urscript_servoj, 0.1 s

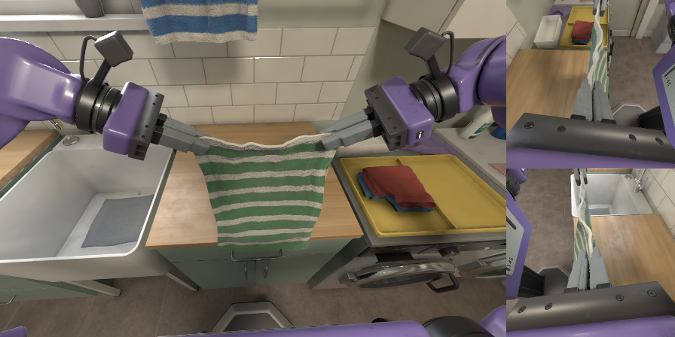R joints 144 78 72 121 -8 -79 154, 374 -152 368, 11 82 -56, 98 0 20, 7. L joints 105 65 114 123 113 75 -52, 374 72 367, 11 -82 -57, -98 1 -20, 6. Torso joints 706. Base. Head -3 48. Camera 129 -4 571, 67 -4 -74, -5 -100 0
servoj([2.5141, 1.3696, 1.2569, 2.1130, -0.1368, -1.3833, 2.6845]) # right
rq_move(236) # right
servoj([1.8338, 1.1393, 1.9918, 2.1437, 1.9652, 1.3035, -0.9009]) # left
rq_move(239) # left
set_torso([0.706])
set_base([0.000, 0.000, 0.0000])
set_head([-0.0533, 0.8376])

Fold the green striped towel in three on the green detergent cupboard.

servoj([2.3978, 1.2235, 1.2628, 1.9204, -0.1126, -1.3882, 2.6046]) # right
rq_move(234) # right
servoj([1.8078, 1.0313, 1.9334, 1.9507, 1.9354, 1.3504, -0.9968]) # left
rq_move(255) # left
set_torso([0.705])
set_base([0.000, 0.000, 0.0002])
